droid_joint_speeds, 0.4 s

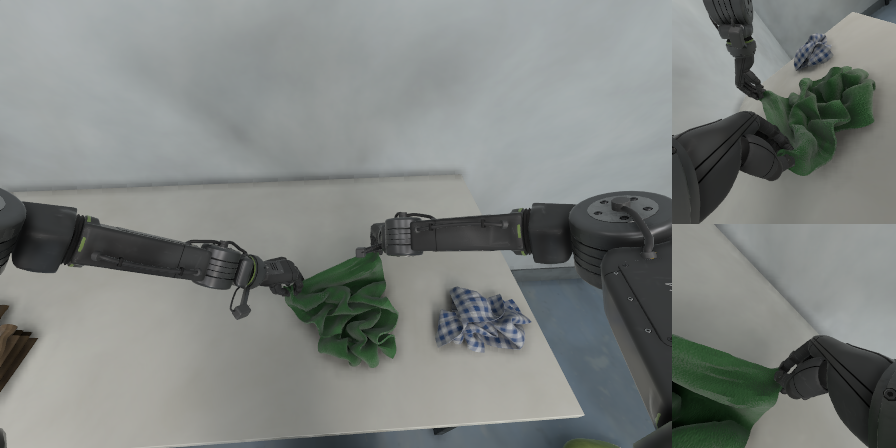R joints 79 28 -116 86 35 -45 86, 578 -101 888, 0 0 -100, 99 12 0, 0, tips 18 45 100, 17 52 107, 4 35 100, -11 40 102, -23 41 92. L joints 89 39 -135 102 27 -6 54, 465 103 889, 4 -7 -100, -46 88 -8, 1, tips 13 -36 103, 19 -50 105, 4 -48 105, -11 -43 102, -23 -45 92. Torso joints 833. Base. Head 0 49. Camera 133 1 1500, 66 0 -75, 0 -100 0

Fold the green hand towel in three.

[0.04, 0.06, 0.00, 0.06, 0.03, 0.01, -0.06, 1.00, -0.001, 0.003, -0.002, 0.000, 0.000, 0.000, 0.000, 0.000, 0.000, 0.000, 0.000, 0.000, -0.001, -0.005, 0.000, 0.10, -0.01, -0.08, 0.01, 0.02, 0.10, -0.01, 1.00, 0.001, -0.003, -0.001, 0.000, 0.005, -0.001, 0.000, 0.003, 0.000, 0.000, 0.000, 0.000, 0.000, 0.000, 0.000, 0.000, 0.000, 0.000, 0.000, 0.00, 0.00]
